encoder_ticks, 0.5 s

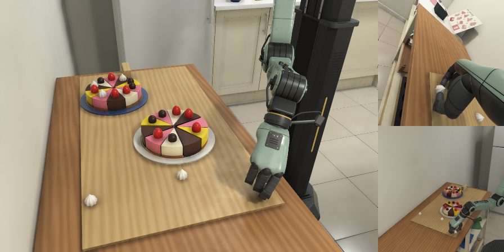R joints -63 22 84 -13 -70 4, 405 561 12, 14 -9 -99, 56 83 0, 10, tips 22 35 129, 24 75 131, 8 52 85, -14 48 76. Torso joints 692. Base. Camera 753 1066 579, -25 -80 -55, -96 29 1
1331,2300,3000,1901,1256,2097,10,22,35,129,24,75,131,8,52,85,-14,48,76,692,0,0,2048

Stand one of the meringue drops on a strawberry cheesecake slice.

1331,2304,3025,1903,1226,2090,7,23,36,128,25,72,130,8,52,82,-14,49,73,692,0,0,2048
